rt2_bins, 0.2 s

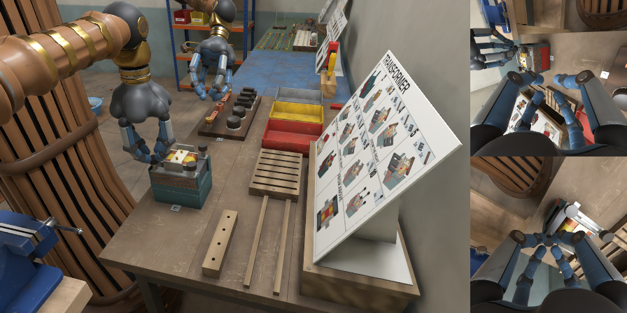R 415 -109 161, 0 0 -100, 99 -13 0, 21, tips 0 -20 179, 20 0 179, 0 20 179, -20 0 179. L 442 173 205, 6 -70 -71, -75 44 -50, 35, tips 0 28 179, 27 0 179, 0 -28 179, -28 0 178. Base. Camera 788 -573 542, -27 77 -58, 95 32 0

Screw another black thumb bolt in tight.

0 128 128 128 127 127 206 228 128 128 128 128 128 128 128 128 128 128 128 128 128 128 128 128 128 128 208 128 128 128 128 128 128 128 128 128 128 128 128 128 128 128
